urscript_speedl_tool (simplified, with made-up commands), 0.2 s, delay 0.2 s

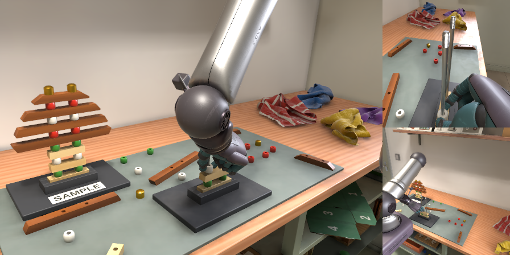R 50 298 609, -29 84 46, 85 0 53, 4, tips 15 34 124, 15 62 125, 6 45 63, -10 43 56, -22 42 51. Base. Camera 394, 1 33 94, 100 -4 0

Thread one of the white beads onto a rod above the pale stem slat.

speedl(in_tool([0.000, -0.002, -0.001, 0.00, 0.00, 0.00]), a=5)
rq_move(255)
set_thumb([0.001, -0.009, 0.004])
set_index([-0.002, 0.007, 0.005])
set_middle([0.000, 0.000, 0.000])
set_ring([0.000, 0.000, 0.000])
set_little([0.000, 0.000, 0.000])
set_base([0.000, 0.000, 0.00])
